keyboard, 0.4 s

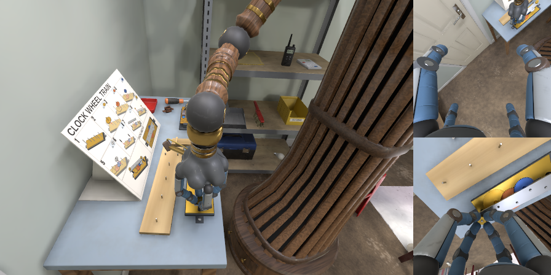R 13 500 362, 0 100 0, 97 0 26, 15, tips 0 -18 177, 18 0 179, 0 17 177, -18 0 179. L 317 -7 -10, -51 86 -2, -8 -2 100, 195, tips 0 110 179, 110 0 179, 0 -110 179, -110 0 179. Camera 575, 4 61 79, 100 -6 0

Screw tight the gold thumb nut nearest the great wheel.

R> s1 e28 x15 thumb 0 -1 2 index 3 0 2 middle 0 3 2 ring -3 0 1
